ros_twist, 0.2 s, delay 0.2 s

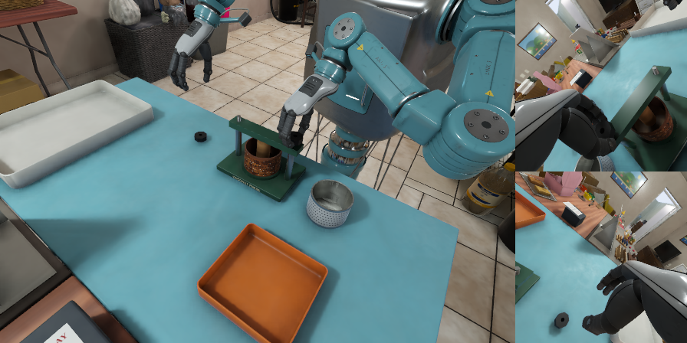R 521 -176 190, 0 0 -100, 99 14 0, 52, tips 15 13 124, 21 80 126, 4 81 125. L 423 102 153, 0 0 -100, -99 -13 0, 30, tips 15 -24 124, 21 -68 125, 4 -69 125. Base. Camera 806 447 517, -46 -56 -69, -80 59 6

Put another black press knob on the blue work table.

right_twist: {linear: {x: 0.000, y: 0.000, z: 0.000}, angular: {x: 0.00, y: 0.00, z: 0.00}}
right_gripper: {position: 0.052}
right_thumb: {thumb_x: 0.000, thumb_y: 0.000, thumb_z: 0.000}
right_index: {index_x: 0.000, index_y: 0.000, index_z: 0.000}
right_middle: {middle_x: 0.000, middle_y: 0.000, middle_z: 0.000}
left_twist: {linear: {x: 0.004, y: 0.001, z: -0.001}, angular: {x: 0.02, y: 0.02, z: 1.92}}
left_gripper: {position: 0.014}
left_thumb: {thumb_x: 0.000, thumb_y: 0.000, thumb_z: 0.000}
left_index: {index_x: 0.000, index_y: 0.000, index_z: 0.000}
left_middle: {middle_x: 0.002, middle_y: -0.001, middle_z: 0.005}
cmd_vel: {linear: {x: 0.000, y: 0.000}, angular: {z: 0.00}}
